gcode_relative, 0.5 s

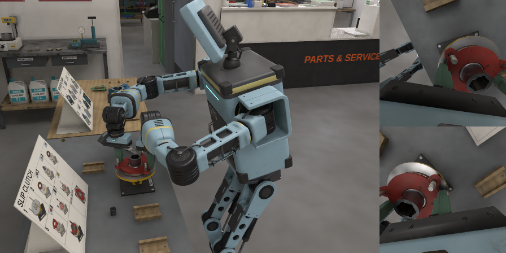R 520 -11 104, -4 3 -100, 87 -50 -5, 0. L 396 60 105, 2 0 -100, 86 -50 1, 0. Base. Camera 535 1213 855, -23 -87 -44, -97 24 2

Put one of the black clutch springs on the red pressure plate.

T1 G91 G1 X-0.8 Y-35.9 Z60.1 A-1.1 B-3.6 C-7.2 S40.0
T2 G91 G1 X-11.8 Y27.6 Z63.7 A1.7 B-4.1 C-6.4 S41.8
